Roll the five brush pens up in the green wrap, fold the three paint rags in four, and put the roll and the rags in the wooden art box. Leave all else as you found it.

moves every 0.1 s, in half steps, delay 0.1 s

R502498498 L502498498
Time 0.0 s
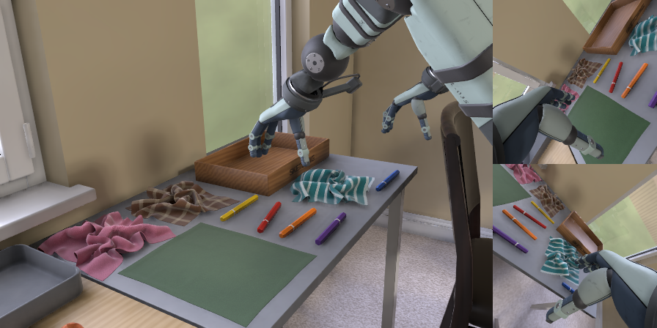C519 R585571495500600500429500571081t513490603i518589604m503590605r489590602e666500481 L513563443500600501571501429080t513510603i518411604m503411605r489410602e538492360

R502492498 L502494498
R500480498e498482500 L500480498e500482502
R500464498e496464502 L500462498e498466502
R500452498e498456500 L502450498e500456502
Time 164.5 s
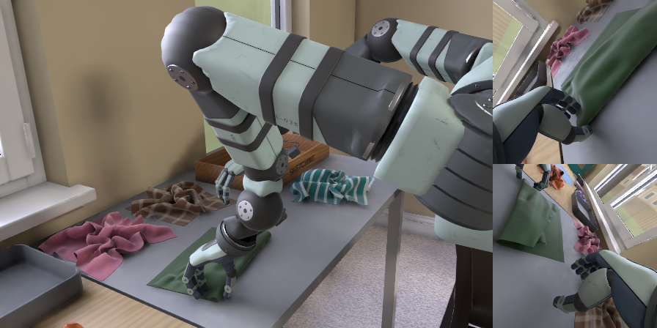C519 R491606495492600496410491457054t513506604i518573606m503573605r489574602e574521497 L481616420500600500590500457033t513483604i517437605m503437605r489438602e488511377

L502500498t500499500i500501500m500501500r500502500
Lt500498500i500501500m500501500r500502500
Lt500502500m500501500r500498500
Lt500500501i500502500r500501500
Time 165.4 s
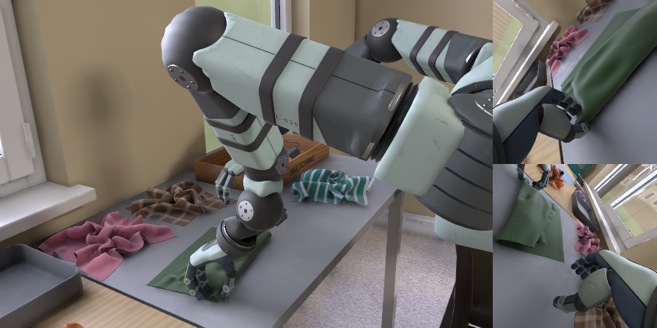C519 R491606495492600496410491457054t513506604i518573606m503573605r489574602e574521497 L481616420500600500590500457023t513477604i517442605m503440605r489443602e488511378

Lt500489497i500506498m500503499r500504500
Lt501488497i500507499m500504499
Lt501490497i500506499m500504499r500502500
Lt501490496i500507498m500504499r500502500
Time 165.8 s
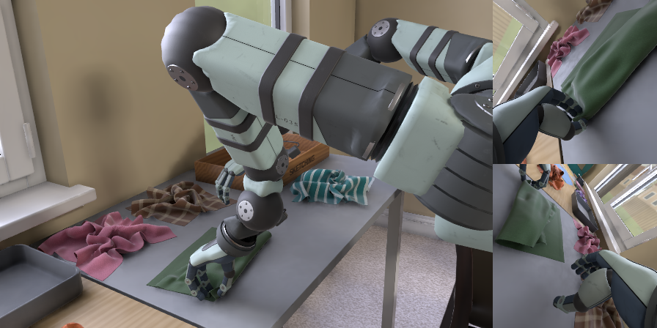C519 R491606495492600496410491457054t513506604i518573606m503573605r489574602e574521497 L481616420500600500590500457008t514467602i517448604m503444604r489447602e488511378

Lt501491497i500506498m500504499r500503500
Li500505499
Lt500493498m500503500r500502500
Lt500493497i499507498m500503500r500502500
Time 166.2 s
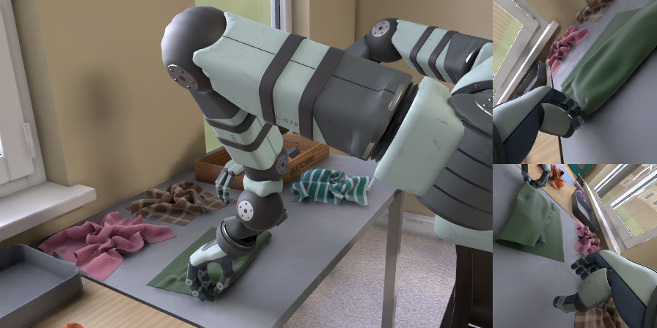C519 R491606495492600496410491457054t513506604i518573606m503573605r489574602e574521497 L481616420500600500590500457001t514462601i518450604m503448603r489449602e488511378

Lt500492497i499508498m500503500r500502500
L502500498r500502500
Lt501491496i500509497m500502499r500502500
Lt501490496i500509497m500502499r500502500
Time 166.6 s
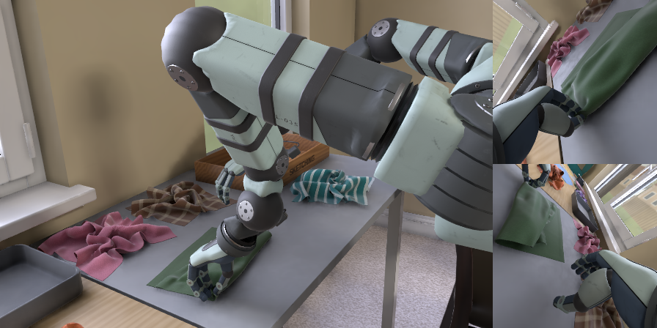C519 R491606495492600496410491457054t513506604i518573606m503573605r489574602e574521497 L481616420500600500590500457000t514462601i517451605m503451604r489452602e488511378

L502498498r500502500
Lm500502500
L502498498i500510497
Lt501490496r500501500
Lm500502500
Lt501489495i499511496r500501500
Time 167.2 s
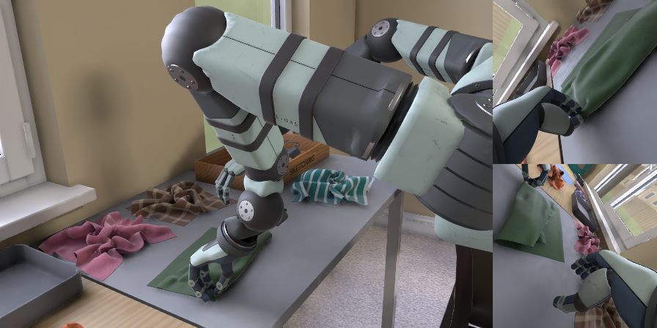C519 R491606495492600496410491457054t513506604i518573606m503573605r489574602e574521497 L481616420500600500590500457000t514462602i518451605m503453603r489454602e488511378

Lm500502499r500501500
Lt501488495m500502499r500501500
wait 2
Lt501491496i500510496m500501500r500499500
Lt500502500i500502499m500496501r500494500
Lt499514502i500494500m500490501r500488500
Lt499518502i500491500m500489501r500491500
Lt499517502i500491500r500492500
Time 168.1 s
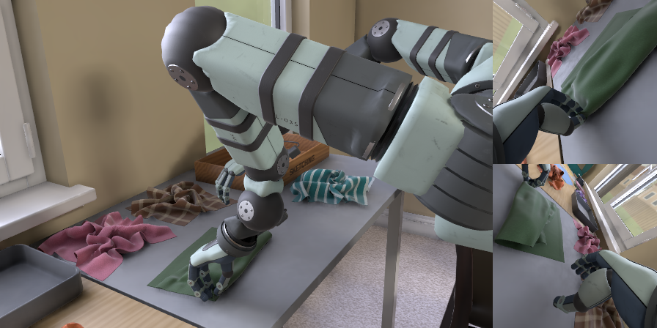C519 R491606495492600496410491457054t513506604i518573606m503573605r489574602e574521497 L481616420500600500590500457002t514465602i518450605m503450604r489450602e488511378

Lt499509501i500495500r500495500
hold
hold
Lt500499500
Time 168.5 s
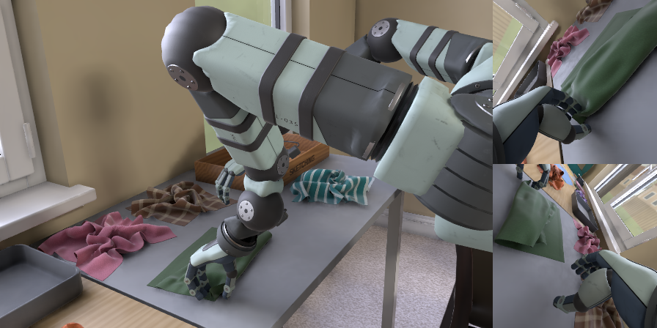C519 R491606495492600496410491457054t513506604i518573606m503573605r489574602e574521497 L481616420500600500590500457026t512481604i518442605m503442605r489441602e488511378

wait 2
R498498496502494500500t500502500i500498500m500498500r500498500 L500482496t500502500i500498500m500497500r500498500
R494498492504488500500t500506500i500499500m500499500r500496500 L496464494m500498500e499478478
R494498488504486500500t500502500m500499500r500499500 L494462492t500504500i500497500m500497500r500497500e499478474
R492498488504484502500t500503500i500497500m500496500r500497500 L494470494
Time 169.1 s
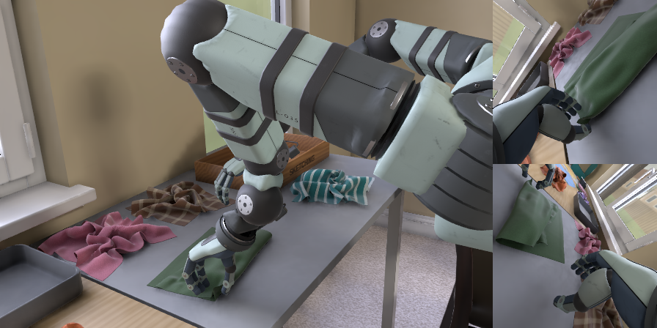C519 R490606495492600497412491453052t513508604i518572606m503572605r489572602e573521496 L481612420500600500590500457028t512481604i518440605m503440605r489440602e488508375

R492498488506484502500t500503500i500499500m500499500 L492480498500506500500
R492498490506486502500t500508500i500497500m500498500r500497500 L490486502500512502500
R492498488504488502500t500501500m500498500 L486490502500516502500
R492500488504488500500t500501500i500499500m500499500r500498500 L484490504498520500500
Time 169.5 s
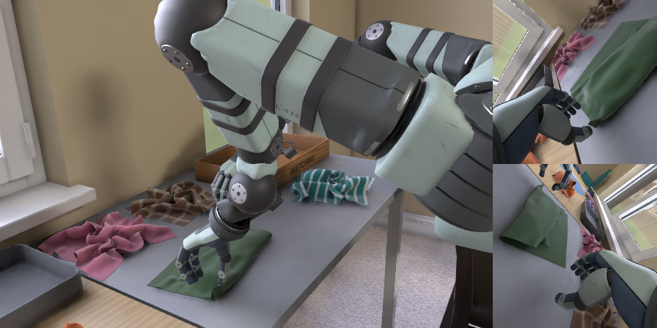C519 R488606493491600500418492443045t513512604i518570606m503570605r489569602e570522494 L479608419499600500589500453032t512484604i518438605m503438605r489438602e488505370

R492500488504488500500t500505500i500496500m500497500 L482492505498526500500
R492500488504488502500t500500501i500497500m500497500r500498500 L480492507498530502500
R492500488504490502500t500502500m500498500 L480492509498532502500
R492500488504490502500t500505499i500496499m500497499r500498500 L480494511498534502500
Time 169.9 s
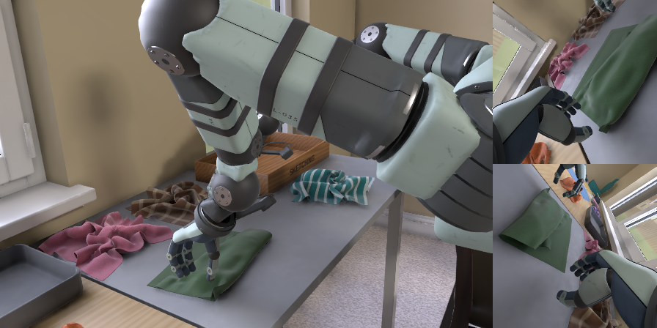C519 R486607490490599502424493436038t513516605i518566606m503567605r489567602e567523492 L474606421498600498578500438033t512484604i518438605m503438605r489438602e486504362

R494500488504488502500t500499500i500498500m500498500 L480494511498536502500
R494502488504490502500t500499500i500498500r500498500 L478494511498538502500
R492502488502490502500m500499500 L480496511500538502500
R492500488502490504500i500499500m500499500r500498500 L480496511500538502500
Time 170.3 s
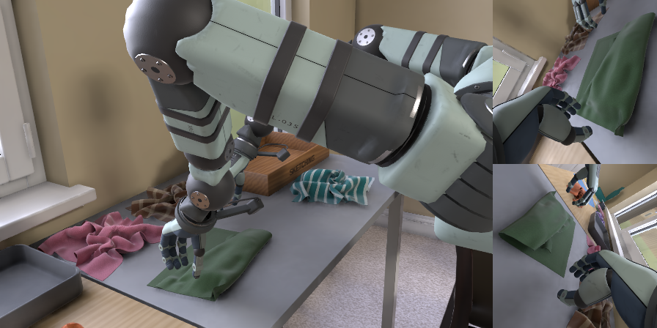C519 R484607488489599504429495430036t513516605i518564605m503565605r489565602e565524490 L469605423496600497559500419033t512484604i518438605m503438605r489438602e484505355

R494500488504490504500t500503500i500498500 L480496511498536504500
R494502490504490502500t500507499i500496500m500498500r500498500 L482496513500534504500
R494502488502488502500t500501500i500499500m500499500 L486498510500532502500
R494502488502490504500m500499500 L486500510500532502500e492518500
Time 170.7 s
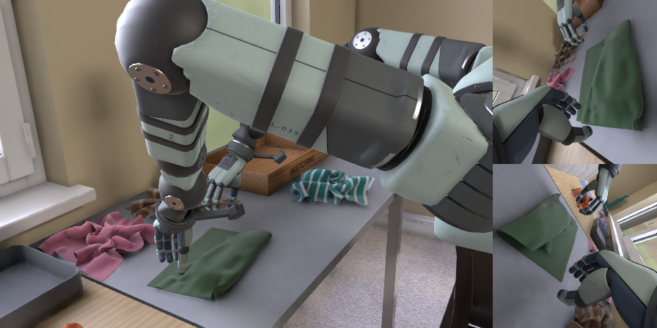C519 R482608486486599505435495424032t513518604i518562605m503564605r489563602e562525489 L465604426493600498535501406033t512484604i518438605m503438605r489438602e483507352

R492500488504490504500m500499500 L486502512500532504500
R492502486504488504500t500498500 L488504514502534504500
R492502486504488504500 L488506516502536504500
R492502486504488504500 L488508516502536504500
